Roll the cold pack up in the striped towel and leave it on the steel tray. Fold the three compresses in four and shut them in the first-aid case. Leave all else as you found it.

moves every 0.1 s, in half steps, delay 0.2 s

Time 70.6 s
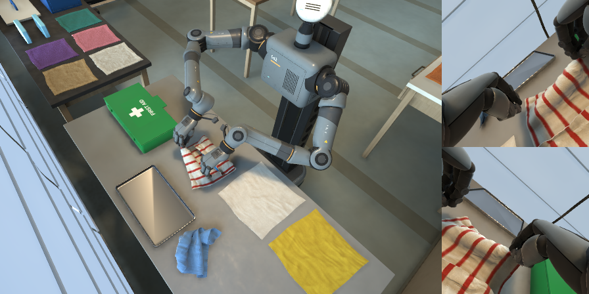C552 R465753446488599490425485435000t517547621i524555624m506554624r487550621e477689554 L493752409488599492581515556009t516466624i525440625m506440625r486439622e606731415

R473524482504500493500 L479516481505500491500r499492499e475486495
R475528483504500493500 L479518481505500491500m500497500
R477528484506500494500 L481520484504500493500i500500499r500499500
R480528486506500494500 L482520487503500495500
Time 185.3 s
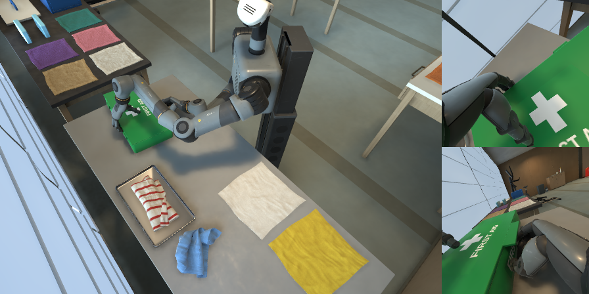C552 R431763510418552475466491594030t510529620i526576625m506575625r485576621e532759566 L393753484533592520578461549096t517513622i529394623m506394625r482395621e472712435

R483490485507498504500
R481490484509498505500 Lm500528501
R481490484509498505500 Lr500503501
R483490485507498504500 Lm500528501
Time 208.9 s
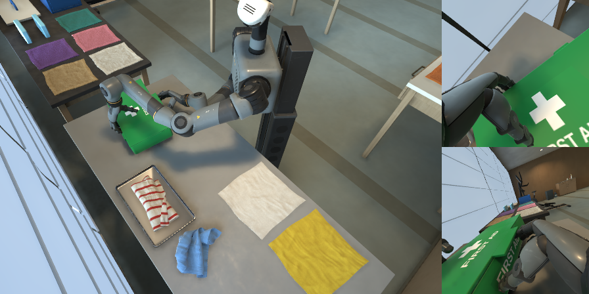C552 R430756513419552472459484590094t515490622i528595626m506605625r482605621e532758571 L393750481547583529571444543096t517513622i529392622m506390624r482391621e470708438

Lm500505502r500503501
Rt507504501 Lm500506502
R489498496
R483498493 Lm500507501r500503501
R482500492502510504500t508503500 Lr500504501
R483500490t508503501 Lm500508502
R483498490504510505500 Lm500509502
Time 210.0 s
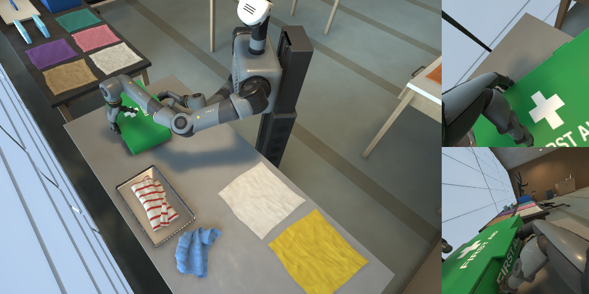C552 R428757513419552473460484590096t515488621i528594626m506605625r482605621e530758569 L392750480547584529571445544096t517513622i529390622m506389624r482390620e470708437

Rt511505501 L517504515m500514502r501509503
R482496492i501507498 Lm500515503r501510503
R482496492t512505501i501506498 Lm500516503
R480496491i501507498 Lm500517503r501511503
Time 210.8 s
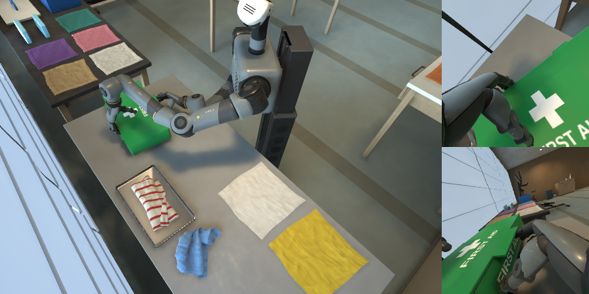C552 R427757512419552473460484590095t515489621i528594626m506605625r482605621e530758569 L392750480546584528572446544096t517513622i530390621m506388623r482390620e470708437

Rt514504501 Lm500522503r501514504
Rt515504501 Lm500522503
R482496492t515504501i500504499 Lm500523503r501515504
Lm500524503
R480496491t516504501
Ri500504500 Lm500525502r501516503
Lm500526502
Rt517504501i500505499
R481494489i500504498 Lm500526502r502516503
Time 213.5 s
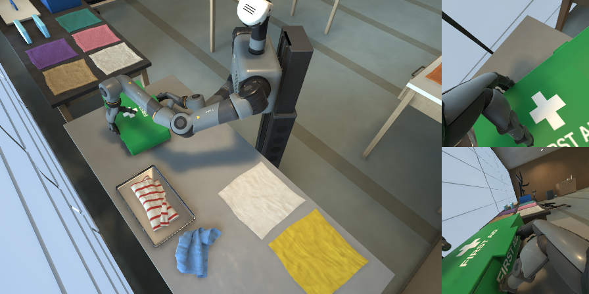C552 R427757512420553473459484590096t516489621i529604624m506605625r482605621e530758569 L391750479545585528573447544096t517513622i529392622m506392624r482393621e470708437

L526520522
L528520523
L526518522m500531501
Lr501515503
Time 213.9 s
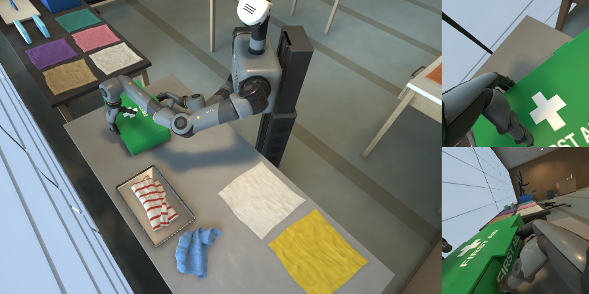C552 R428757512420553472459484590096t515488621i529605624m506605625r482605621e530758569 L391751479545585527573448544096t517513622i529393623m506393624r482395621e470708437

Ri501508497
Ri500499500 Lm500528500r501511502
Lm500526500
R479492492498516508500t524507503i500496502 Lm500524500r501508501
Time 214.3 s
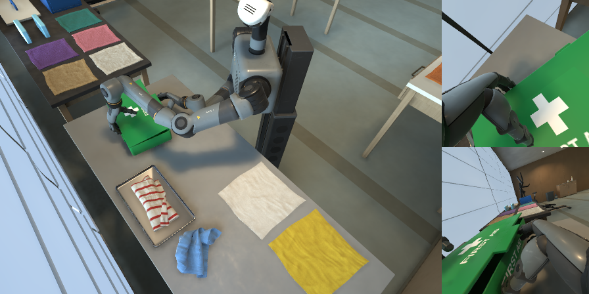C552 R427758511420553473458481589096t509486620i530611621m506605625r482605621e529758569 L392751479545585527573448544096t517513622i529397624m506397625r483398622e470709437

R476492493498516508500i500497502 Lm500523501r501507501
R476492493498514508500t524508503 Lr501506501
R479492492498514508500i500497501 Lm500522501r501506502
R481492493498516508500t524512504 Lm500521501r500505502
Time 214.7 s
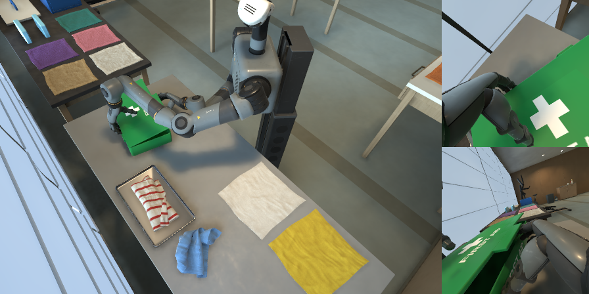C552 R427757511419552475459479589096t508481618i529605624m506605625r482605621e529758569 L392751480545585527573447544096t517513622i529398624m506397625r482398622e470709437

R478492494500516507500 Lm500520501r500504502
R476494493500514507500
R475494495499514509500 Lm500519501r500504501
Ri500503499 Lm500519502r500504501
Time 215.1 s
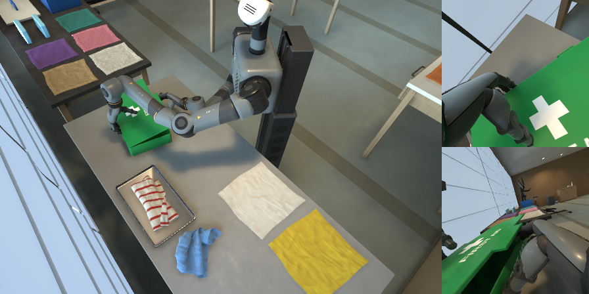C552 R427757511418552476459476588096t508481619i529602625m506605625r482605621e528758569 L392751480545585527573447544096t517513622i529398624m506396625r482396622e470709437

Rt524512504i500504499 Lm500518502r500503501
R477496496 L521516515r500503501
Ri500503499 Lm500518502
Lm500518502r500503500
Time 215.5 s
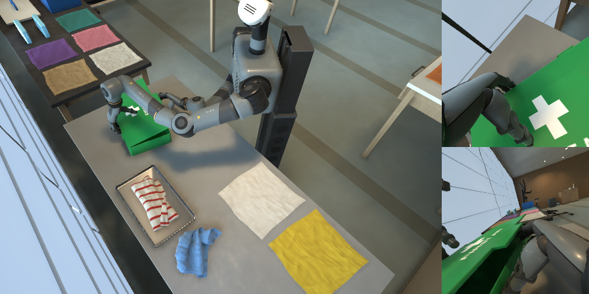C552 R427757510418551476459474587096t509482619i529604624m506605625r482605621e528758570 L392751480545585527573447544096t517513622i529396624m506395625r482394622e470709437

R477496496 Lm500518502
R475496495498516508500
R475494495499516509500 Lm500518502r500503501
R476496493499516509500t524510503 Lm500518502
R478496494499518509500i500499500 Lm500518502
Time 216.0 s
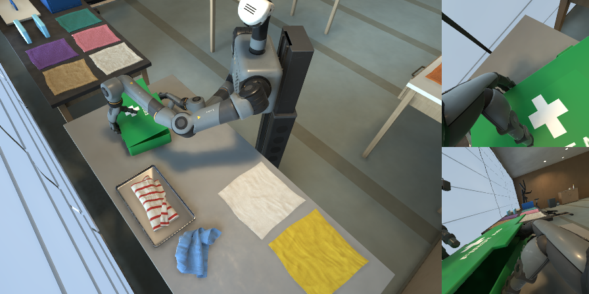C552 R427757510417551477459473587096t509482619i529606623m506605625r482605621e527758570 L392751480545585528573447543096t517513622i529395624m506394625r482393621e470709437

R475496495499516509500
R475496495501516510500i500499500
R475496495501516510500 Lm500518503
hold
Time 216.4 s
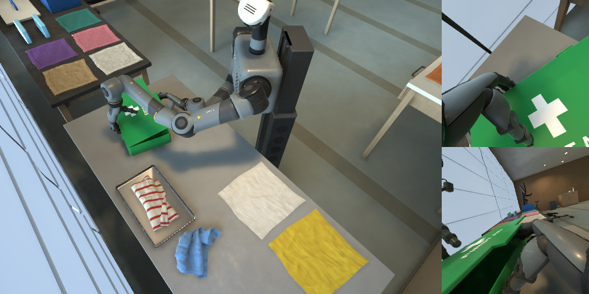C552 R427756510416550478459470586096t509482619i529604624m506605625r482605621e527758570 L392751480545585528573448543096t517513622i529395623m506393624r482393621e470709437

R475498495
R475498495498518508500
hold
Lr501506502
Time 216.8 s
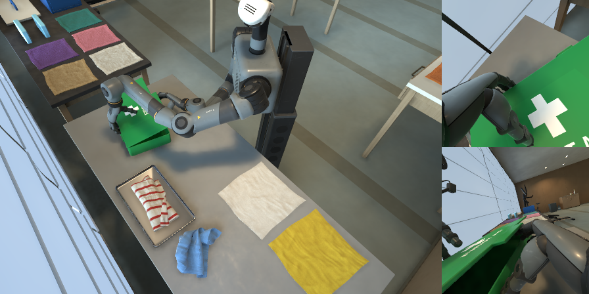C552 R427756510416550479460468586096t510481619i529604624m506605625r482605621e526758570 L392751480544585527573448543096t517513622i529394623m506392624r482392621e470709437

Rt523512504i500499500
Ri500497501 Lm500520503
R475500495t523513504i500497501
Ri500496501
Rt523514505i500496501 Lr501507502
Ri500496501 Lm500520502
Rt523515505i500496501
R475498495 Lm500521502
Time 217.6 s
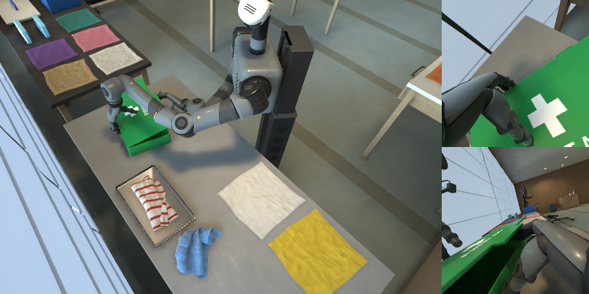C552 R427756510416550479460468586096t510480618i528597626m506605625r482605621e526758569 L392751480544585527573448544096t517513622i529394623m506392624r482392621e470709437

Rt523517506 Lr501508502
R475498495
Ri500499501
Rt523518506i500499500 Lr501508502
Ri500500499
R475498495i500501499 Lr501509502
Ri500502500
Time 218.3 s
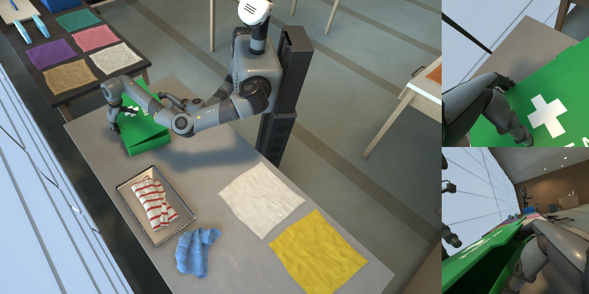C552 R427756510416549480460468586096t510479618i528594627m506605625r482605621e526758569 L392751480544585527573448544096t517513622i529394623m506392624r482392621e470709437

Rt523518506i500500501 Lm500521503
R475500495
Ri500501499 Lr501509503
Rt523519506i500502499 Lm500522503
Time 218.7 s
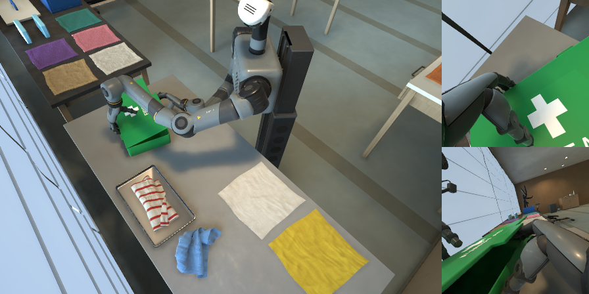C552 R426756510416550479460468586096t510480618i528595627m506605625r482605621e526758569 L392751480544585527573448543096t517513622i529394623m506392624r482392620e470709437

Ri500504498 Lr501510503
Ri500502499
Rt523518506i500501500
Ri500499501
Ri500497501 Lr501511503
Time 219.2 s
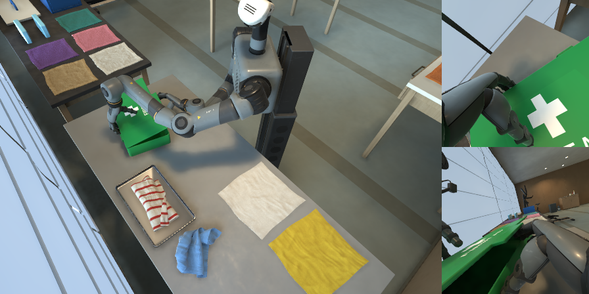C552 R426756510416550479460468586096t510480618i528597626m506605625r482605621e526758569 L392751480544585527573448543096t517513622i529394623m506392624r482392621e470709437

Ri500498500
R479498497496514507500i500500499 L520516514m500523503
R480498498496512507500i500502500 L515514511
R483498502496512507500 L511512509m500522502r501511502
R486498501496512507500i500500501 L508510510
R488496500496512507500i500498500 L505508507
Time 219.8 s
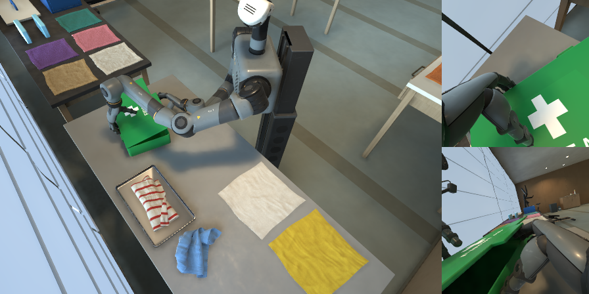C552 R427756510416549478459468585096t512480619i528597626m506605625r482605621e526758570 L391751480545585528573447543096t517513622i529397624m506395625r482395622e470708438

R490494501497510505500i500499500 L504506505m500517501r501506501
R492494502497508505500i500501499 L502502504r500504501
R494494503495508504500t517517505 L501500503m500513501r500502501
R494494503495508504500 L503496502i499509502m500511501r500501501
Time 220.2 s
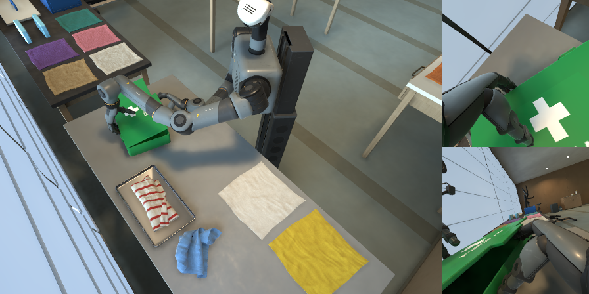C552 R427756510416549477458467585096t517481620i528595626m506605625r482605621e527758572 L390751479547584529572445543096t517513622i528401625m506399626r483399622e469706440

Rt512514504 L508488502501500498500m500510501r500499500
Rt510513503 L512476500499504502500m500508501r500499500e501494482
Rt508512503 L513462494495506504500i499508502m500508501r500498499e504492474
Rt506511503i500499500 L515452486492506509500m500507500r500497499e504494465
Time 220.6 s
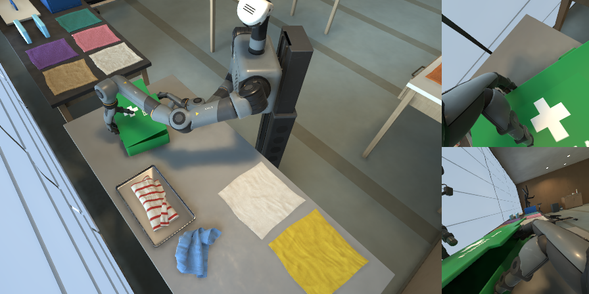C552 R427756511415548477459468585096t523484621i528597626m506605625r482605621e527758572 L389750479547583529572445542096t517513622i528401625m506399626r482398623e469705439

Rt505510502 L518448481492508514500m500506500r500496499
R496496500t503509502 L523452469491510516500m500505500
Rt502505501i500501500 L523464453491510516500i501492498m500492499
Rt500502500 L527472439494508515500i501487497m500490499
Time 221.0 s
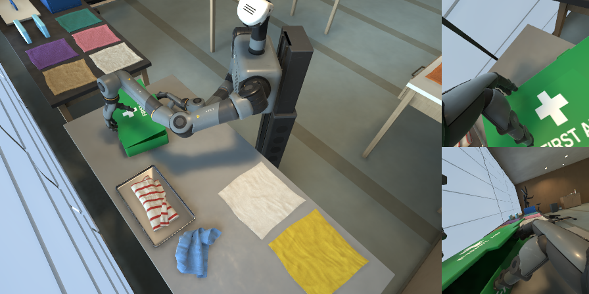C552 R427756511414547478460468586093t525491623i528595626m506605625r482605621e527758571 L392739474540590520580456540090t517513622i528408627m506404626r482394621e471705430

Rt499502500 L532478430494508515500i501487497m500491499
Rt498501500i500499500 L536480426494508515500
Rt497501500 L538482423494510515500
Rt495501500 L539486421493510517500
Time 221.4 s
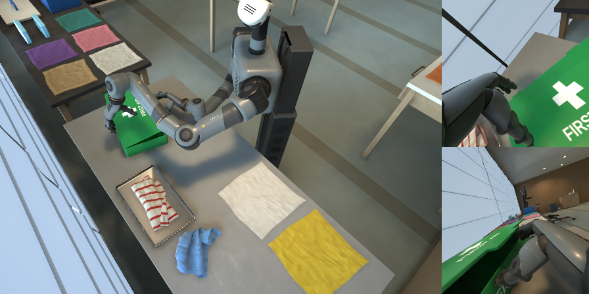C552 R426756511414547479461469587092t524492623i528596626m506605625r482605621e527758571 L398734461531594513587467537096t517513622i529395624m506394625r482394621e479708414

Rt494499500 L540488424493508517500e563500428
Rt495497500i500499501 L541490427493508517500
Rt497496500 L540490428494508518500
L541492431494506518500
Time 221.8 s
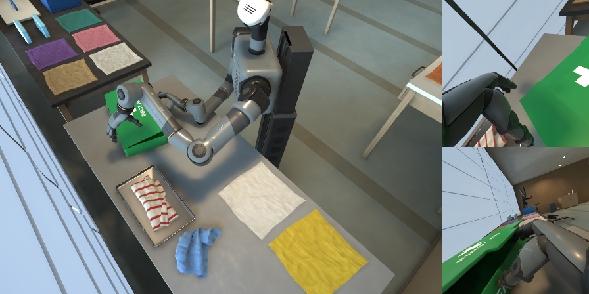C552 R426756511414547479462469587092t518491623i528595626m506605625r482605621e526758570 L407731442517598506593482532096t517513622i529396624m506393625r482394621e493709398

Rt500499500i500499500 L542492432493506519500
L540492435494506518500
Ri500501499 L538494439495506516500
L532498449496504514500
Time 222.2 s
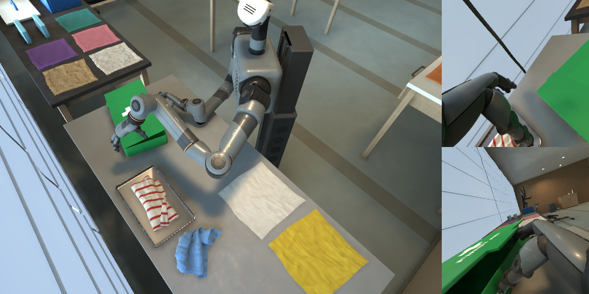C552 R426756511414547479462469587094t517489622i528593627m506605625r482605621e526758570 L414729429504600501596496528096t517513622i529396624m506393625r482394621e511708387

Ri500503499 L525498461497502512500
L518498473498502508500
L512500484498502503500e527486490
Ri500501500 L507500492
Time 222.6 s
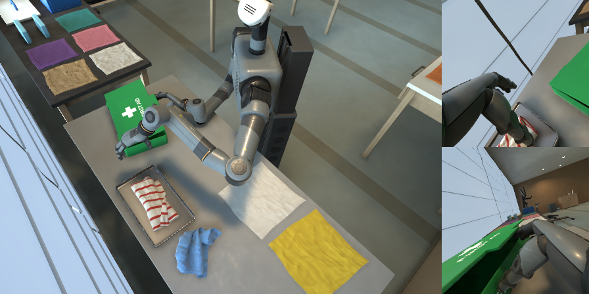C552 R426756511414547479462468587095t517489622i528594626m506605625r482605621e526758570 L421728418493600499597507525096t517513622i529396624m506393625r482393621e525705381

L502500497
L500500500500500500500
Ri500499500
hold
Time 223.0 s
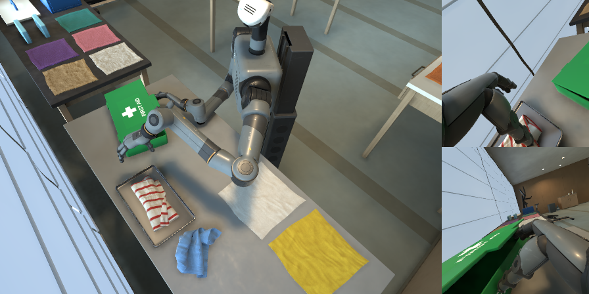C552 R426756511414547479462468587094t517489622i528594626m506605625r482605621e526758570 L421728417493600498597507524096t517513622i529396624m506393625r482393621e526704381

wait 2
Ri500499501
L498498499
R500496500 L495496497499502502500
R501492498500498500500 L490494497499508502500
R500488496i500501500 L484488495500512500500
R501486494500496500500i500502499 L478482494500516500500
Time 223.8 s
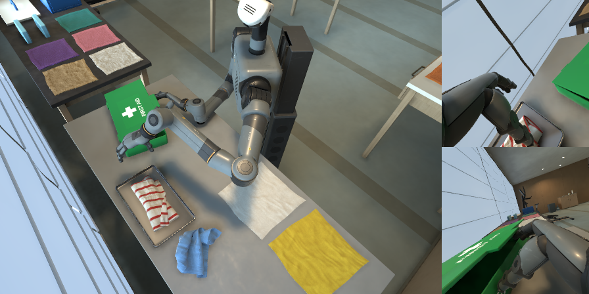C552 R426755511414547479461469587094t517489622i528593627m506605625r482605621e526758570 L420727416492600498598508521096t517513622i529396624m506393625r482394621e526704381

R502480492500496500500i500502499 L471478494500520500500
R502476492500496500500i500503499 L468476495501524503500
R501472491498496499500i500501500 L467476497501524503500
R496470491498494499500 L468476500500526500500
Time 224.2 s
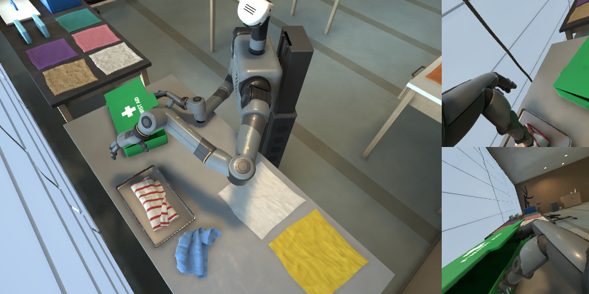C552 R427751509415547476459469586095t517489622i528595626m506605625r482605621e526758570 L414723415492600499599508507096t517513622i529396624m506393625r482393621e522702381

R493466489499494502500e476496502 L468476502500526500500
R485464486500494504500i500501500e457492510 L469478505499526502500
R479462485500494504500e451490504 L473482507499526502500
R473464482500494504500i500502499e460494493 L475484511500526500500
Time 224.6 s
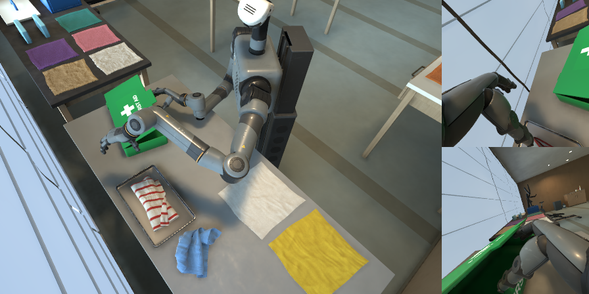C552 R425744506415545472456470584095t517489622i528595626m506605625r482605621e521758570 L407718416491600501599509488096t517513622i529396624m506393625r482393621e516701383

R473464482500496504500e469494486 L476484514502526501500
R472464484497496505500i500502499e464492490 L475484523502526501500
R474464485497496505500e453486500 L474486533499526502500
R474466485499496506500i500500501e452484502 L473488542499526502500
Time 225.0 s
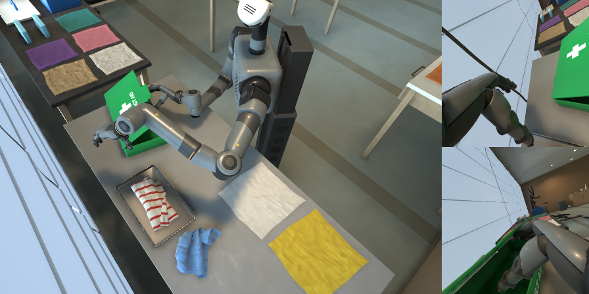C552 R419736502415542469454469583096t517489622i528597625m506605625r482605621e513756568 L402715419492600503594509468096t517513622i529396624m506393625r482393621e509701385

R472466484498496508500i500499501e462486494 L471488546500524500500
R470468485498496508500i500497501e469490489 L476492541500522500500
R468470483498498508500i500498500e471490486 L481494536500518500500
R469472482498498508500i500500499e467486490 L488494528500512500500
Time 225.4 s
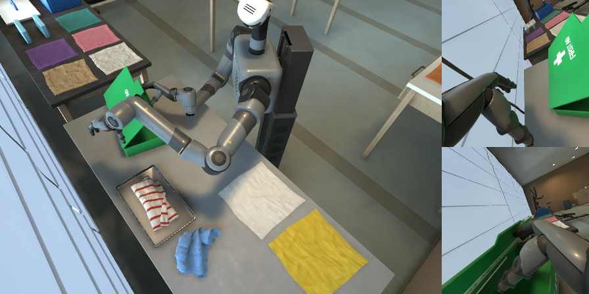C552 R413729499414537466454468583096t517489622i528596626m506605625r482605621e504753567 L396713429492600504587509451096t517513622i529396624m506393625r482393621e499700390

R468472483497498510500i500502499e454478499 L492496518500508500500
R465474484495498509500i500501500e453476500 L497498510
R463476483495498509500i500501500e463480492
R463478483498498508500 L500500500
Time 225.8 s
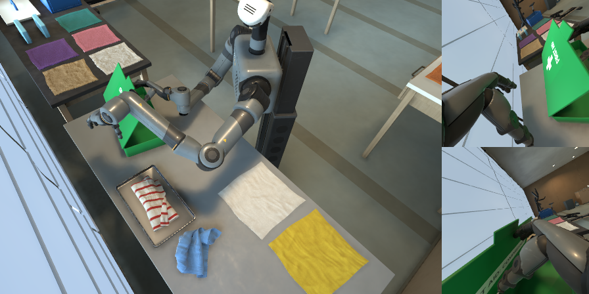C552 R406722495412531464455468583096t517489622i528596626m506605625r482605621e495749566 L394712433493600504583509445096t517513622i529396624m506393625r482393621e496700393

R463480483498498508500
R463482480498498508500
R462484482496498507500
R462484482497498505500i500499500
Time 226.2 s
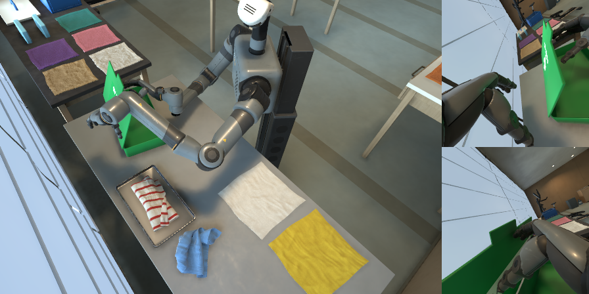C552 R396718491411524462456466583096t517489622i528597626m506605625r482605621e490745562 L394712433493600504583509446096t517513622i529396624m506393625r482393621e496700393

R460484481499498506500
R461488479499498506500
R463492480497498505500i500504500
R466494482i501507499
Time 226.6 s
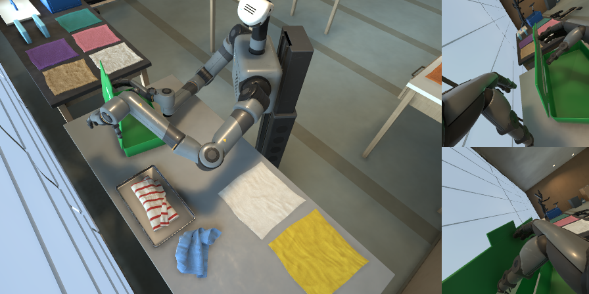C552 R388715486410519461456466583096t517489622i528596626m506605625r482605621e484742558 L394712433493600504583509446096t517513622i529396624m506393625r482393621e496700393

R469496486498500503500i501507498e478480487
R472496488
R476498490499500502500
R483498490
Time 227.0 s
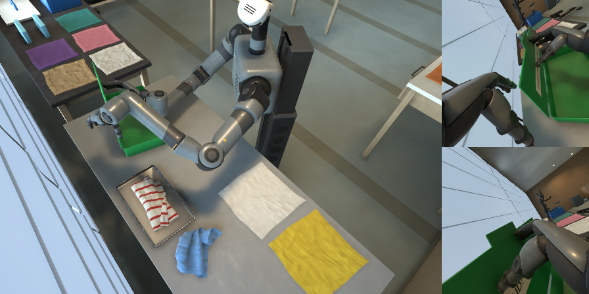C552 R382714483410517460457466584096t517489622i529601625m506605625r482605621e480737554 L394712433493600504583509446096t517513622i529396624m506393625r482393621e496700393

R486498492
R489500496499500502500
R492500498
hold
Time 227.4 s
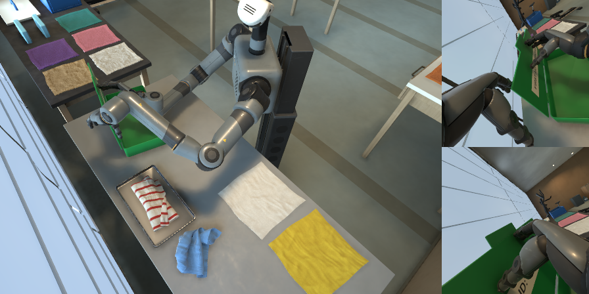C552 R378714482410515460457466584096t517489622i528600625m506605625r482605621e478735552 L394712433493600505583509446096t517513622i529396624m506393625r482393621e496700393

hold
hold
R500500500
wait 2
L500500500
L497500498502500501500
L491502495
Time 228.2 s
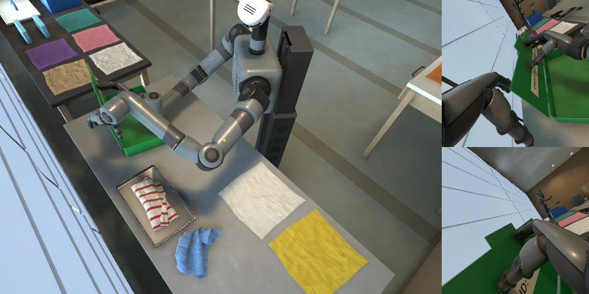C552 R378714481410515460457466584096t517489622i528600625m506605625r482605621e478735551 L394712433493600505583509446096t517513622i529396624m506393625r482393621e496700393

L487506495501500503500
L485506494502500504500
L483506493502500504500
L483506490
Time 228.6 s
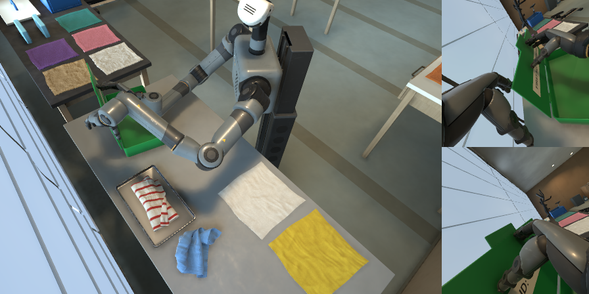C552 R378714481410515460457466584096t517489622i528600625m506605625r482605621e478735551 L391713432491599506583511446096t517513622i529396624m506393625r482393621e495701394

L483506490501500503500
L482506492502500504500
L482508492502500504500
L482506492502500504500
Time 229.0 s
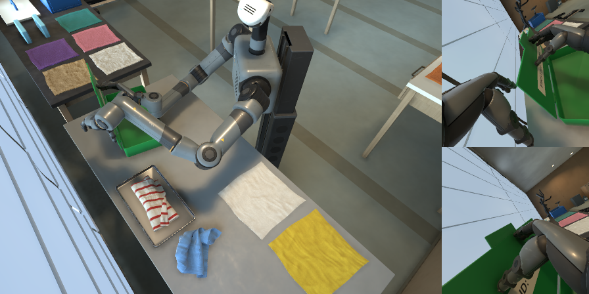C552 R378714481410515460457466584096t517489622i528600625m506605625r482605621e478735551 L387715430489599507583513446096t517513622i529396624m506393625r482393621e493702395

L483506490502500504500
L483506490
L483506493501500503500
L487504495501500503500
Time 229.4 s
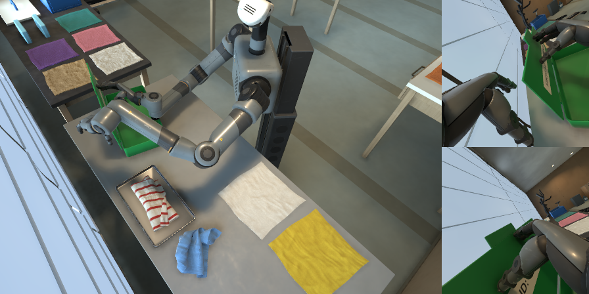C552 R378714481410515460457466584096t517489622i528600625m506605625r482605621e478735551 L383716428487599509583516446096t517513622i529396624m506393625r482393621e492702397

L491502495
L497502498502500501500
hold
L500500500
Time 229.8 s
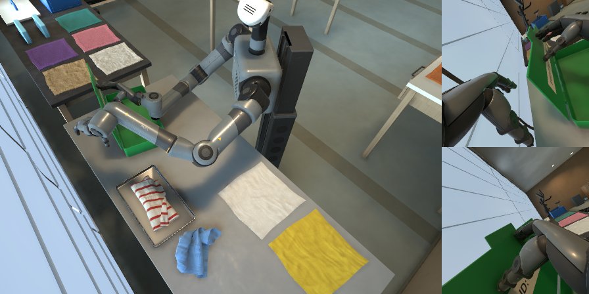C552 R378714481410515460457466584096t517489622i528600625m506605625r482605621e478735551 L381717427486598510582517446096t517513622i529396624m506393625r482393621e491702398

hold
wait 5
R498500499
R497500498501500498500
R493500496
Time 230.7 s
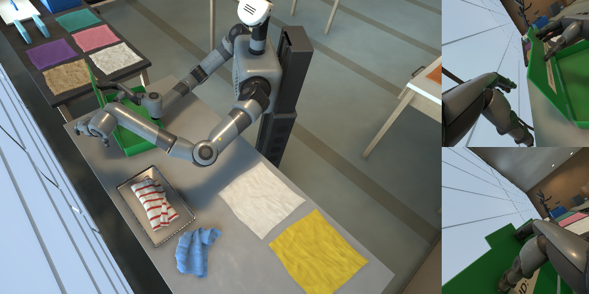C552 R377714481410515460457466584096t517489622i528600625m506605625r482605621e478735551 L381717427485598510582518446096t517513622i529396624m506393625r482393621e491702398

R491500495501500498500
R491500495501500498500
R490500497502502497500
R489500496
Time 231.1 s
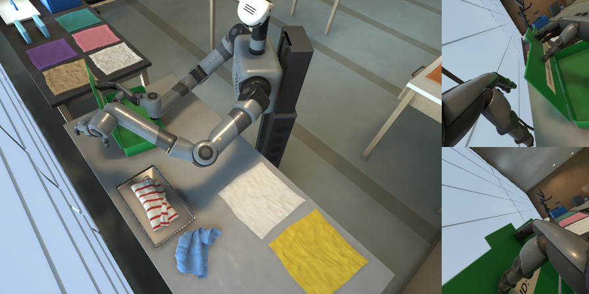C552 R376714480410517460457466584096t517489622i528600625m506605625r482605621e477734550 L381717427485598510582518446096t517513622i529396624m506393625r482393621e491702398

R490500494501500498500
R491502495501500498500
R491500495502500497500
R490500494
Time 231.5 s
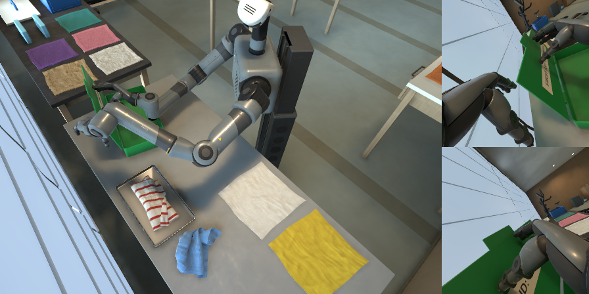C552 R373714479410519461457466584096t517489622i528600625m506605625r482605621e476732548 L381717427485598510582518446096t517513622i529396624m506393625r482393621e491702398

R490500494499502497500
R491500495499502497500
R491500495501500498500
R491500495501500498500
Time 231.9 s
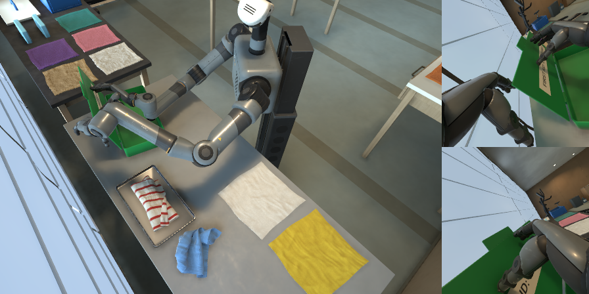C552 R371714478410521462457467584096t517489622i528600625m506605625r482605621e475731545 L381717427485598510582518446096t517513622i529396624m506393625r482393621e491702398

R492500498
R497498498501500498500
R500500500500500500500
hold
